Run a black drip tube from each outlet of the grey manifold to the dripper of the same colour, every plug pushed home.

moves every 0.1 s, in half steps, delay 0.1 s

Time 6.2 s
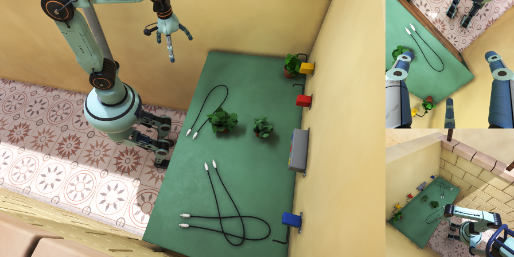C560 R454671449500600501503499600142t500418647i571541647m429541647e366605443

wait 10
R500494500
R500482500e500484500
R500466500e500466500
R503452501e500456500
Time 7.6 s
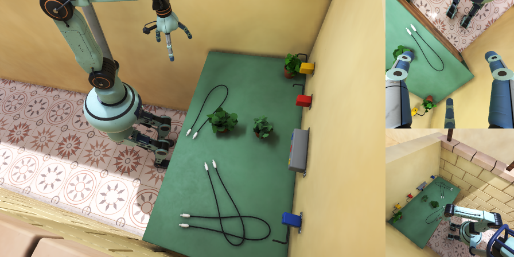C560 R453668449501600501503499600142t500418647i571541647m429541647e366604443

R504448499500500500500e500456500
R502452499e500456500
R500456500e498454501
R500460500500500500500e498452501
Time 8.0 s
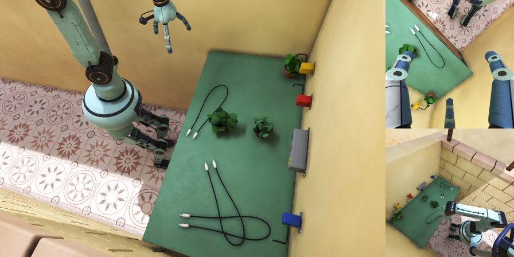C560 R454656449501600501503499600142t500418647i571541647m429541647e366592444

R501460502e498452501
R500464500e500454500
R500476500e500456500
Re503470501
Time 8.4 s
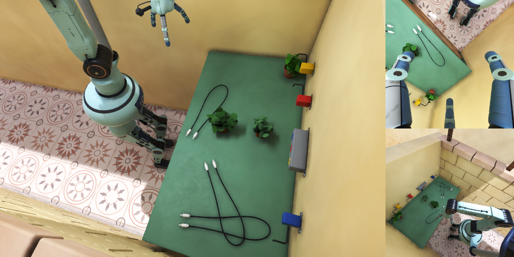C560 R454648449501600501503499600142t500418647i571541647m429541647e366582444

R498500501
hold
R493496500500500500500
hold
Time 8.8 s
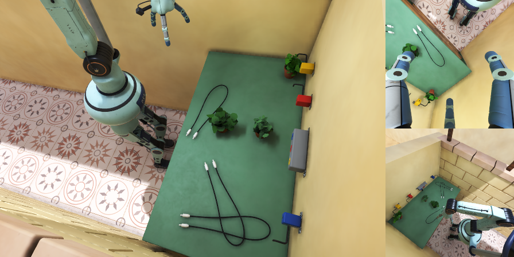C560 R454649449500600501503499600142t500418647i571541647m429541647e366580444

hold
R504500499 B501498499
B501495497
B502490494
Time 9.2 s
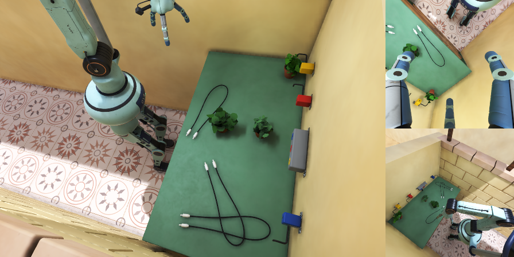C560 R454649448500600501503499600142t500418647i571541647m429541647e366580443

B502485492
B503480490
B504477487
B504474485
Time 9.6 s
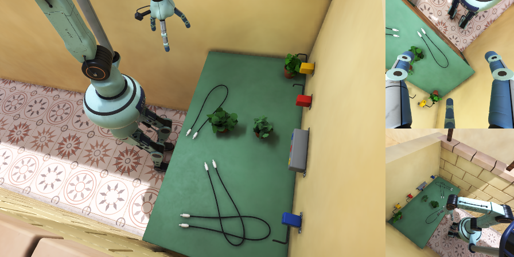C560 R455649439500600501505499600142t500418647i571541647m429541647e367580437

B505470484
B505467483
B505465481
B506464480
